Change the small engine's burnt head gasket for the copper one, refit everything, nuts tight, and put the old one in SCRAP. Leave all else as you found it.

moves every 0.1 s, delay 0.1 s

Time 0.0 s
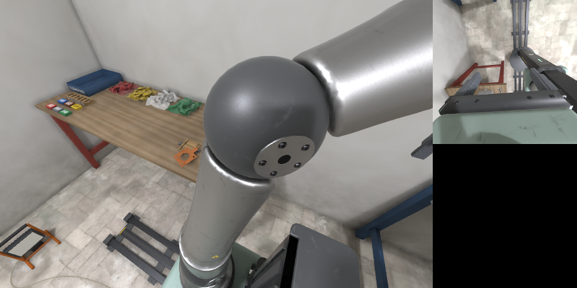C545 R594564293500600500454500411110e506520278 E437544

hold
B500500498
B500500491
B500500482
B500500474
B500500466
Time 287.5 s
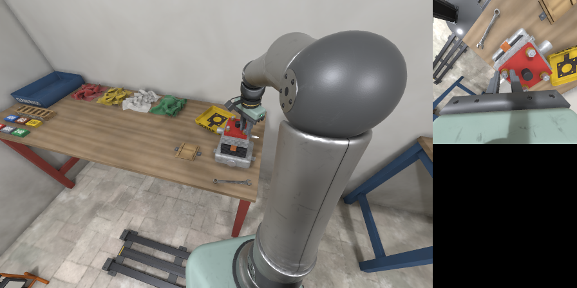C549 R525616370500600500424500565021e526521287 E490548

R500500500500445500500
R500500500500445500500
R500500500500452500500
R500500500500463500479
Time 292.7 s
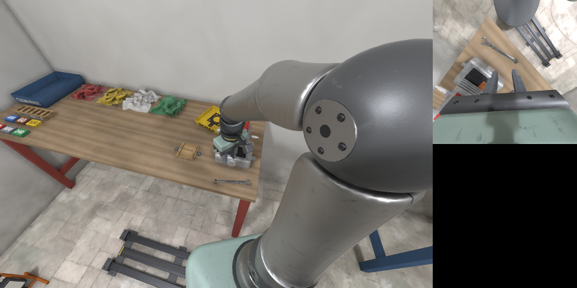C549 R507633343500600500431500428030e524518274 E490548

R498550497500451500500
R500545499500457500500
R500537500500465500500
R500525500501479500500
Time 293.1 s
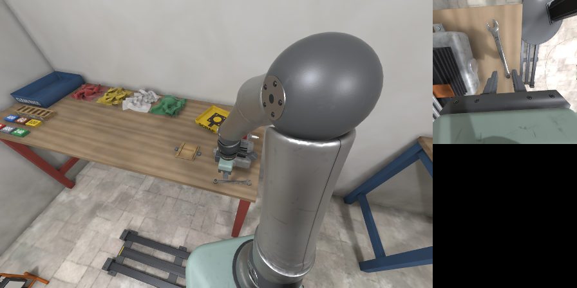C549 R506653342500600500489500401030e520522290 E490548

R500515500501491500500
R501507500500497500500
hold
R500500500
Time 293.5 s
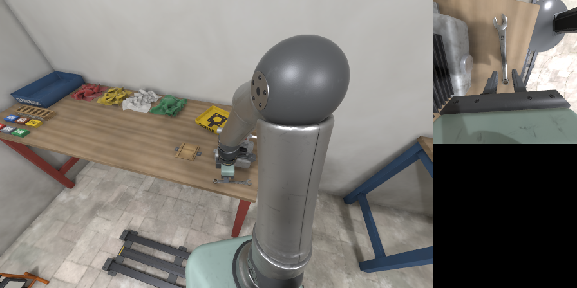C549 R507658342500600500497500400030e519523294 E490548

hold
R500501500
R500506501
R500513501
R500516501500501500500
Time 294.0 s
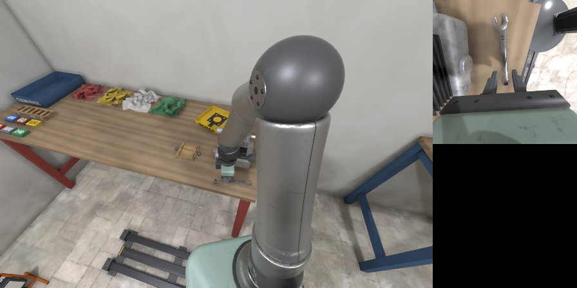C549 R507661342500600500497500400030e518524297 E490548

R500516501
R500515501
R500512500
R500506500
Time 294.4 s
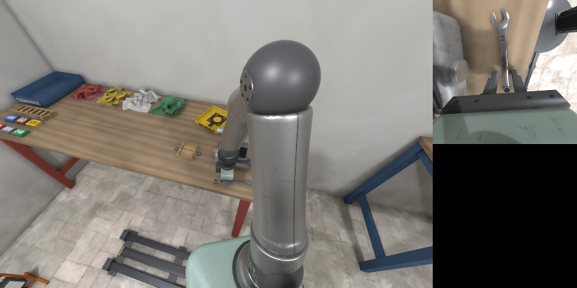C549 R507666343500600500496500400030e517527302 E490548

R500502500
hold
hold
R500500500500500500470
hold
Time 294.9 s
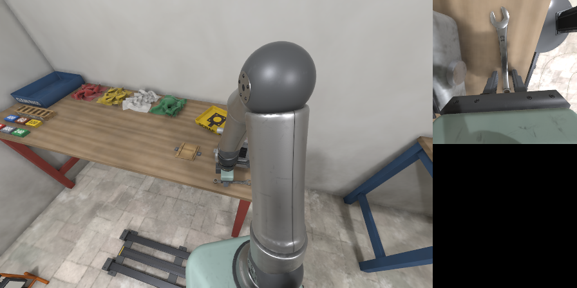C549 R507668343500600500496500400030e516528304 E490548

hold
hold
R500498500
R500493500
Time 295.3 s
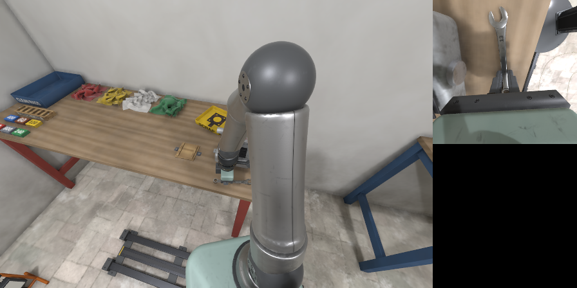C549 R507667343500600500496500400012e516528303 E490548

R500485500500499500500
R500470500500495500500
R499456501500492500500
R495446502500488500500
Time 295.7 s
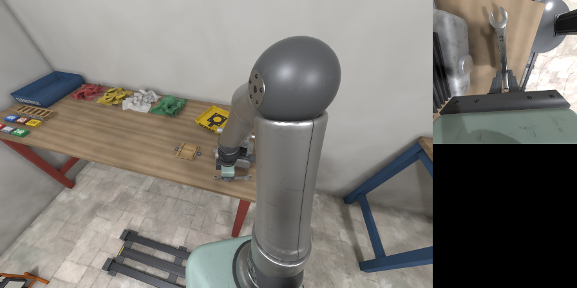C549 R506657343500600500502500400012e519524296 E490548

R490442505500484499500
R483442508500479499500
R477443511499475500500
R474445512499473500500
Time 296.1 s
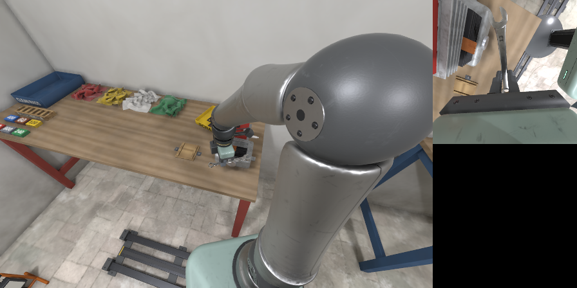C549 R499628346500600500534500406012e524518276 E490548

R473447512500474500500
R475455511500475500500
R479468510500477500500
R487493507500484500500
